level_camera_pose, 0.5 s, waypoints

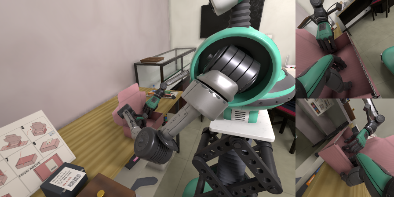R -39 534 885, -35 93 10, -52 -11 -84, 5, tips 16 39 122, 21 58 124, 4 60 123, -12 65 121, -28 62 110. L -95 545 737, 1 100 0, -41 1 -91, 47, tips 15 -15 125, 21 -78 125, 4 -77 125, -13 -78 122, -27 -80 109. Base. Camera 563, -4 41 91, 99 10 0
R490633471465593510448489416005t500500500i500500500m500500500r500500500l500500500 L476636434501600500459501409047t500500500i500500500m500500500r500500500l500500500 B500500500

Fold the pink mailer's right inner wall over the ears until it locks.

R490632471465593510448489416000t502527487i499480492m501491498r500495499l501496499 L476639433501600499460499409051t501502500m499497501
